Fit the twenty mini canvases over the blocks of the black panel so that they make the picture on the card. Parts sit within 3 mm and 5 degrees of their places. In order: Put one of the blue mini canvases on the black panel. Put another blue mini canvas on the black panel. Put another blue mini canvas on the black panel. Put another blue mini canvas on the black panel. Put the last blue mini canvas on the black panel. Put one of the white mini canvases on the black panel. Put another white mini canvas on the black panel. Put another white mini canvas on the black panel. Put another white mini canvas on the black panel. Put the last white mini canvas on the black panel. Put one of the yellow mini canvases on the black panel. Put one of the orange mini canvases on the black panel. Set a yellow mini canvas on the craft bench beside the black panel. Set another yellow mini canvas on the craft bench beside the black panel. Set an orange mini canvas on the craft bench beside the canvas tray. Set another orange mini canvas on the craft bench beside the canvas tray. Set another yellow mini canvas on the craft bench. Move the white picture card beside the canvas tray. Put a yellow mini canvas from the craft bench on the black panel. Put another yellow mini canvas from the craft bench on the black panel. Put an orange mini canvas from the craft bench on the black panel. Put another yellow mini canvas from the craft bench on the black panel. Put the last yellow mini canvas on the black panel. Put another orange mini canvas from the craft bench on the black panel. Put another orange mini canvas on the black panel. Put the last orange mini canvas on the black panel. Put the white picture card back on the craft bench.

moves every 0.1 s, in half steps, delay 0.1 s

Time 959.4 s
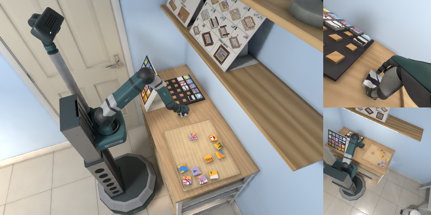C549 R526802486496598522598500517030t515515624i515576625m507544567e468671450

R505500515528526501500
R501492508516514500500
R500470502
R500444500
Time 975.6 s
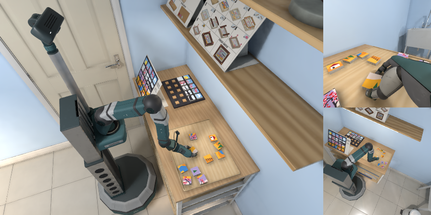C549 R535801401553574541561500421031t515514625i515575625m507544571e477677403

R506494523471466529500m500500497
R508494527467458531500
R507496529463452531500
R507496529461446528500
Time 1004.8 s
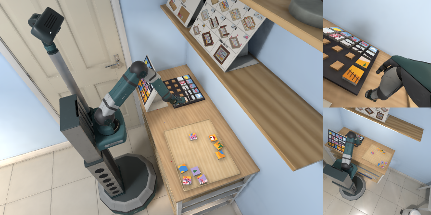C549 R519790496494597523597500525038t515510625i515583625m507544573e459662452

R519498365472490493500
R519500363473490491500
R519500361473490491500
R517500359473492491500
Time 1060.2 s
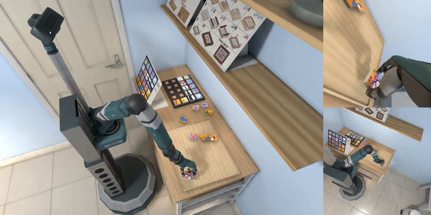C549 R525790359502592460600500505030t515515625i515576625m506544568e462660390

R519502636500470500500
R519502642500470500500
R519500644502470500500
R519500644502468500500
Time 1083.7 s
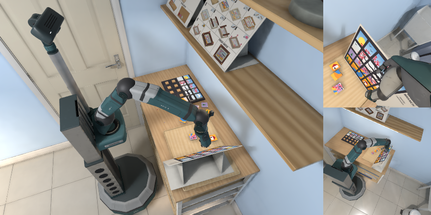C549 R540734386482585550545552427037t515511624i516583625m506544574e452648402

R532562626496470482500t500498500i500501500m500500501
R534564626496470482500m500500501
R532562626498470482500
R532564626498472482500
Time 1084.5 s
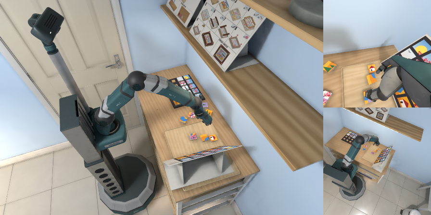C549 R553759436485591539581533453037t515511624i516583625m506544574e461653420

R532564626502474480500
R532564626502476480500
R532564626502476480500
R532566626504478480500
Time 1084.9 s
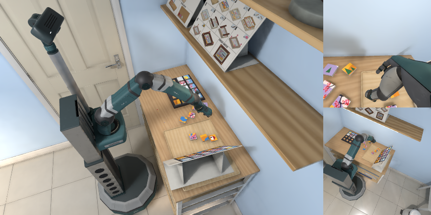C549 R559772461490592537592522469037t515511624i516583625m506544574e468662431

R532566626504478480500
R532566626504478480500
R533564624504480480500
R529562615506482482500
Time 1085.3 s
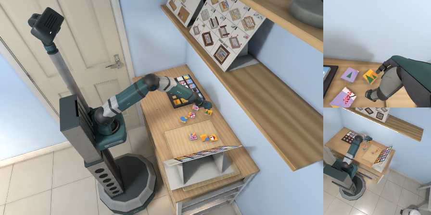C549 R566786486496593538598510485037t515511624i516583625m506544574e474677443

R526556603505484484500
R519540574505490486500
R512524545503494490500
R506510519
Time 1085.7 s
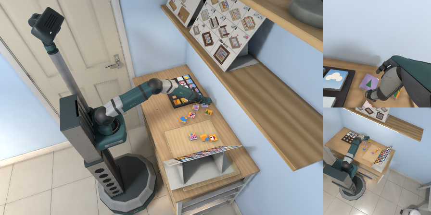C549 R571795505501592540600501494037t515511624i516583625m506544574e478693452

R503504506
hold
R500500500500500500500
R500502500
R500512500
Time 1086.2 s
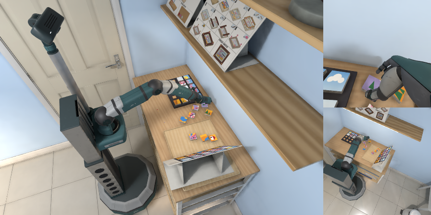C549 R571796506502591540600500495037t515511624i516583625m506544574e478696453

R502522500
R502528500
R502526500
R500516498502502500500
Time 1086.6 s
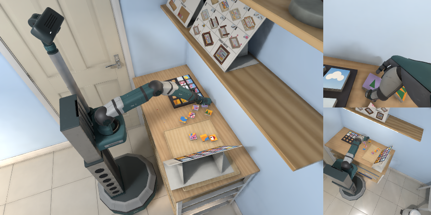C549 R571800506502592540600500495037t515511624i516583625m506544574e479699453

R500508498
hold
hold
Rt500506500i500495500
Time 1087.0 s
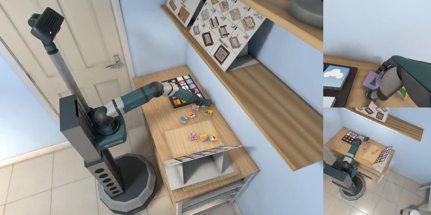C549 R572802506502591541600500494037t515511624i516583625m506544574e479701453

R500498500
Rt500506500i500495500
Rt500504500i500495500
Rt500501500i500498500
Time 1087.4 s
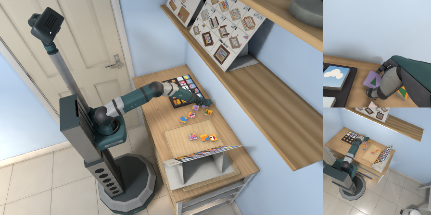C549 R572802506502591541600500494031t515515624i516578625m506544574e479701453

Rt500504500i500495500m500500498
R500496500m500500497
R500480500t500506500i500495500m500500497
R500462500i500495499m500500497
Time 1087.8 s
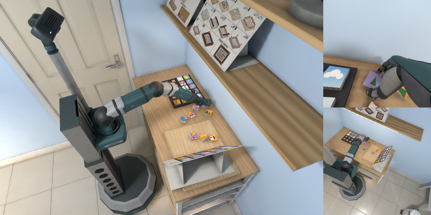C549 R572801506502591541600500494030t515516624i515577626m506544572e479701453

R498448504t501506499i501494499m500500497
R491442511500498500500m500500497
R473460534500494500500
R452484560502492500500m500500497
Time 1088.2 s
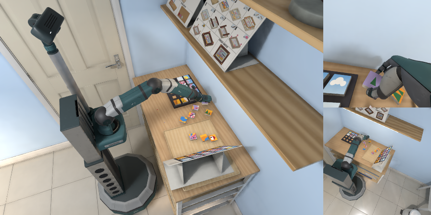C549 R570791508502591541600500495029t515516624i516577625m506544568e477693453

R432500584504488502500
R420500601504486502500
R413500608506484503500
R411500612506484505500
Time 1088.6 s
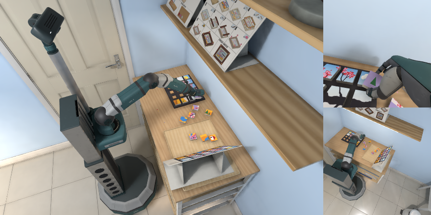C549 R556790525497590543600501504029t515516624i516577625m506544566e472689460

R411500612506484505500
R411500612506484503500
R411500612506484503500
R411500614506484505500
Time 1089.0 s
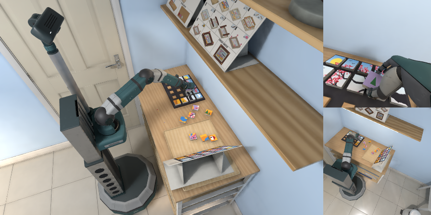C549 R538790548491588546599503515029t515516624i516577625m506544566e465689470

R411500612506486505500
R411502610506486505500
R418506603506486503500
R425516591504488502500
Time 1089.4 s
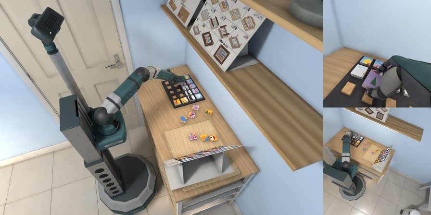C549 R520791570483586547597505525029t515516624i516577625m506544566e457693479

R448520563504492502500
R470522537502494500500
R487514515502498500500
hold
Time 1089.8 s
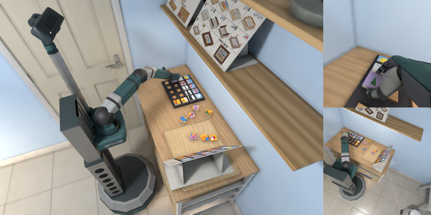C549 R511795582480586548595505531029t515516624i516577625m506544566e452700485

R498500502
R500500500
hold
hold
R502504498
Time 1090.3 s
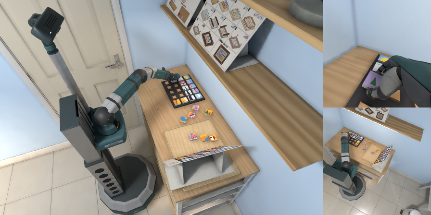C549 R510795582480585548595505531029t515516624i516577625m506544566e452701486

R504508496
R504512496
R502512498
R498510500502500498500
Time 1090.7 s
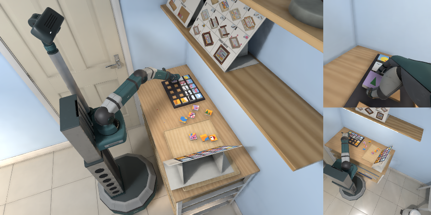C549 R511796582480585548595505531029t515516624i516577625m506544566e452702486

R496508500504500498500
R496508500504500496500
R498508500506500497500
R500506500506500497500
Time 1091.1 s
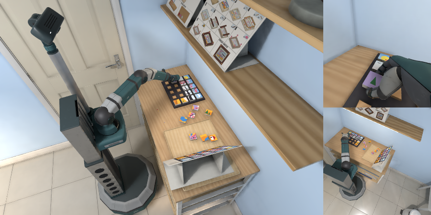C549 R511798582481585550595503531029t516516624i516577625m506544566e452703486

R500504500504500496500
R500504500
R500502500
Rt499506500i500495500
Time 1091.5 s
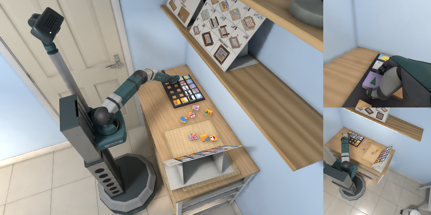C549 R510799582483583553595500531029t516516624i516577625m506544566e452703486

hold
Rt499505500i500496500
R498502500t500501500i500499500
R496502498t500499500i500501500
Rt500496500i500503500
hold
R503500494
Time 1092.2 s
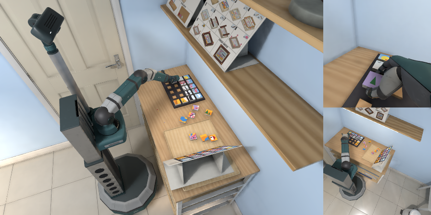C549 R510799582483583553595500531031t516515624i516579626m506544566e452703486

R505496484500502500500
R509488469500504500500i500501500
R512474459502506500500
R514462459500506500500
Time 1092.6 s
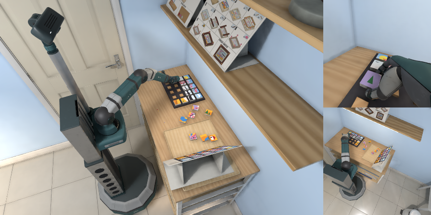C549 R511798579483583553595500530035t516512624i516580626m506544566e453700485

R514458463500506500500t500499500i500502500m500500503
R516470461500506500500m500500505
R523486452502508500500t499499500m500500506
R539498425504514500500m500500505
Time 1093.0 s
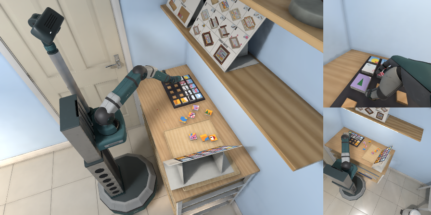C549 R514791570486583554597500526036t516511625i516582626m506544568e454690481

R552502400506520503500
R561500381508526503500m500500502
R564500375508526501500
R564502373508526501500
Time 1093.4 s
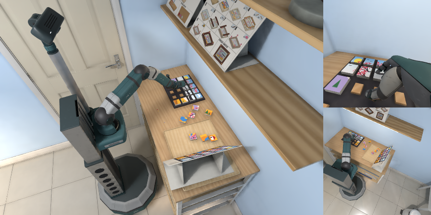C549 R524790552493580559599500512037t515511625i516582626m506544573e459684473

R566502374508528501500
R566502374508528501500
R566502374506528499500
R564506375506528499500
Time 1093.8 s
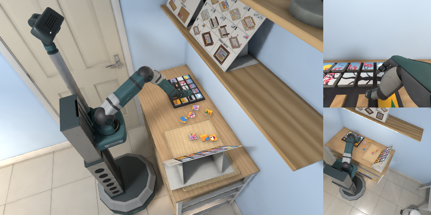C549 R537790527505577564600500493037t515511625i516582626m506544574e465680463

R561512381506526499500
R549522404506522499500
R534530433504514498500
R519526464502508500500
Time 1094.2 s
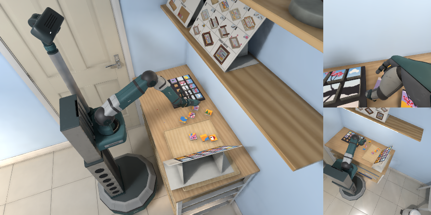C549 R549793504517573566597500475037t515511625i516582626m506544574e472681453

R507516485
R503506494
hold
hold
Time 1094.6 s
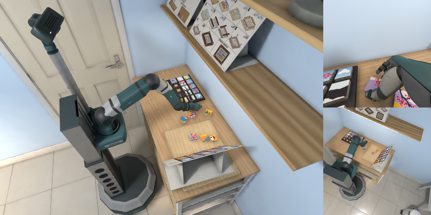C549 R552797500519573566596501472037t515511625i516582626m506544574e474684452

hold
R500510500
R500522500
R500528500498498500500
R498526500
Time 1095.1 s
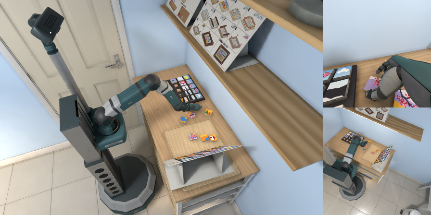C549 R552799499519573566596500472037t515511625i516582626m506544574e475686452

R498516500
hold
hold
hold
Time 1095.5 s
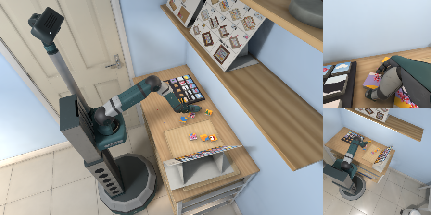C549 R552802499519574565596500472037t515511625i516582626m506544574e476689452

Rt500505500i500495500
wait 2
Rt500504500i500495500
Rt500501500i500498500
Rt500505499i500495499m500500498
R500500500496498502500m500500497
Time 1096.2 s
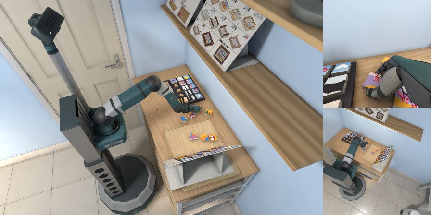C549 R552802499519574565596500472031t515515625i515577626m506544574e476688452

R502498502490494503500t500506499i500494499m500500497
R501496508478484504500m500500497
R501496512463472507500m500500497
R501496514453462508500m500500497
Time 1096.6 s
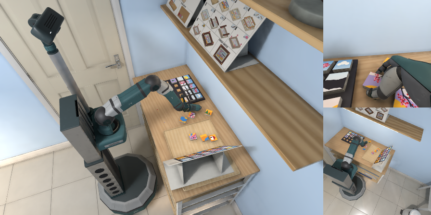C549 R552802500513581558598499480030t515515624i515577625m506544570e475687453

R499496514453458506500
R499496512464464503500m500500498
R499494508478476500500
R500480504488486499500
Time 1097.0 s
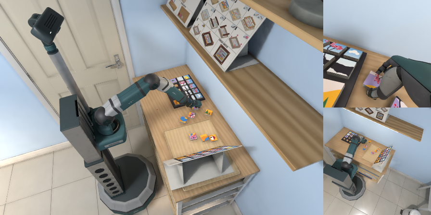C549 R551802502498594533600500506030t515516624i515577625m506544567e474685454

R500454502
R497442508
R491448515
R478468540502496502500
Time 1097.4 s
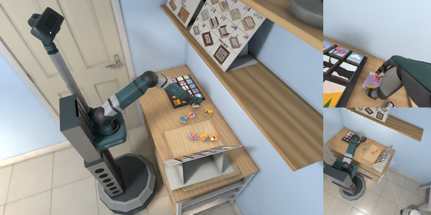C549 R551793503497595530599500510030t515516624i515577625m506544567e472680453

R461486571504494502500
R446496599508490505500
R439500615508488505500
R434500622508488505500
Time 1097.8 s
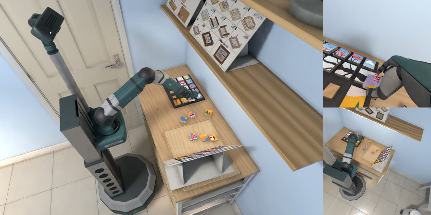C549 R542790518493594533599502515030t515516624i515577625m506544567e467678458

R432502624510488505500
R432500626510488505500
R432500626510488505500
R434502620508488505500
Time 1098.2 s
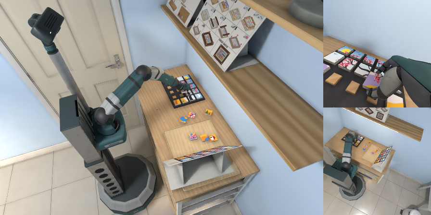C549 R529790544487592537597504524030t515516624i515577625m506544567e461681469

R437512613508490505500
R449518590508492503500
R466522559
R483518529504498502500
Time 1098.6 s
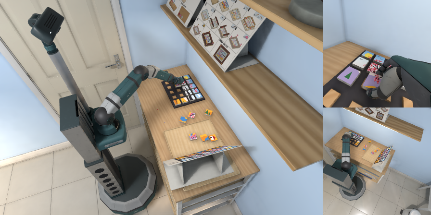C549 R517793564482590540595505530030t515516624i515577625m506544567e456689478

R493510511
R498504502
hold
hold
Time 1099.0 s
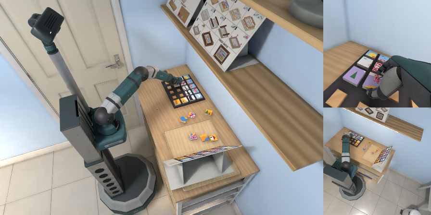C549 R516795567482589541595506531030t515516624i515577625m506544567e455692480

hold
R502502504
R503506506
R504510504
R502512500
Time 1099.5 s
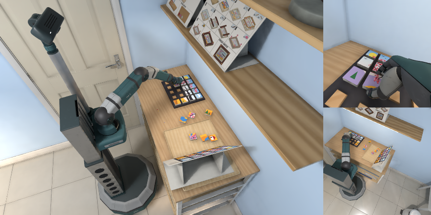C549 R516796567482589541595505531030t515516624i515577625m506544567e455694481

R498510498502500498500
R498510496504500496500
R498510496504500496500
R499510494504500496500
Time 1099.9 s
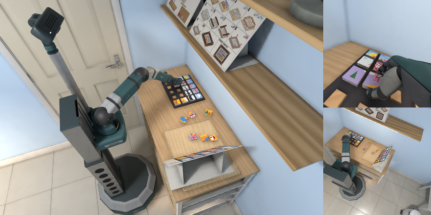C549 R516797567483589543595503531030t515516624i515577625m506544567e456694481

R498510496504500496500
R498510498504500496500t498505500
hold
hold
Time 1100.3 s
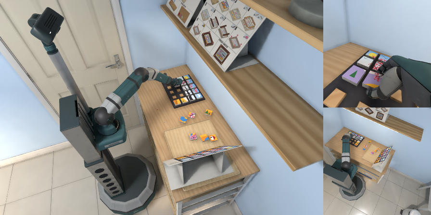C549 R516798567486588546595500531030t515515624i515576625m506544567e456694481

hold
R498500498496500504500
R498492498493500505500
R500484500493500505500
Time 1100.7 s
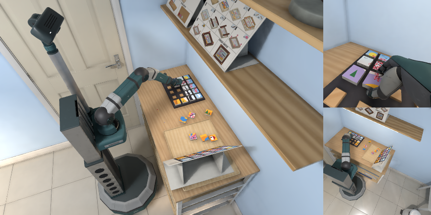C549 R516798567484588544595501531030t514515624i515576625m506544567e456694481

R500480500493500505500
hold
hold
hold
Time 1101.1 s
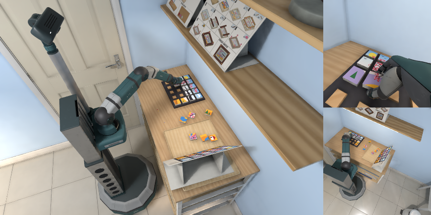C549 R516795567482589541595505531030t513515624i515576625m506544567e455693480

R500498500t502506500
hold
hold
R500490498500498498500
R498482498503496494500
